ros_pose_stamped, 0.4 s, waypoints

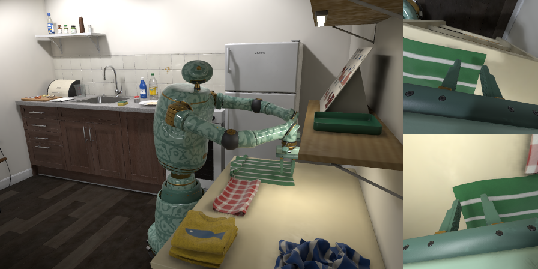R 638 -155 831, -1 0 -100, -99 -13 1, 38. L 623 141 829, -1 1 -100, 100 2 -1, 36. Base. Camera 725 -1521 1392, -34 90 -27, 94 35 -2
right_pose: {position: {x: 0.6384, y: -0.1551, z: 0.8310}, orientation: {x: 0.751, y: -0.660, z: -0.006, w: 0.004}}
right_gripper: {position: 0.0375}
left_pose: {position: {x: 0.6232, y: 0.1409, z: 0.8290}, orientation: {x: -0.699, y: -0.715, z: 0.000, w: 0.004}}
left_gripper: {position: 0.0363}
base: {forward: 0.0000, left: 0.0000, turn_left: 0.000}

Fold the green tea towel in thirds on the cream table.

right_pose: {position: {x: 0.6544, y: -0.1557, z: 0.8186}, orientation: {x: 0.752, y: -0.659, z: -0.002, w: 0.001}}
left_pose: {position: {x: 0.6395, y: 0.1412, z: 0.8169}, orientation: {x: -0.697, y: -0.717, z: -0.003, w: 0.001}}
base: {forward: 0.0001, left: 0.0000, turn_left: 0.001}
